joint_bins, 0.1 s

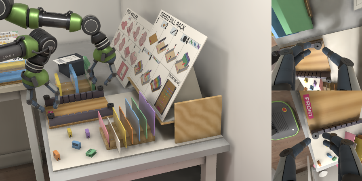R joints -28 -3 92 15 -111 36, 387 -47 95, 24 -1 -97, 97 -9 24, 31, tips 0 -24 145, 12 23 146, -12 24 146. L joints -10 25 54 7 -53 164, 615 126 87, -21 9 -97, 90 -37 -23, 30, tips 0 24 145, 12 -23 146, -12 -24 147. Torso joints 805. Base. Camera 352 -1324 691, 25 88 -41, 95 -29 -5

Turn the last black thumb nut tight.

128 128 127 128 129 128 62 128 128 128 128 128 128 128 128 128 128 128 128 128 128 128 62 128 128 128 128 128 128 128 128 128 128 128 128 128
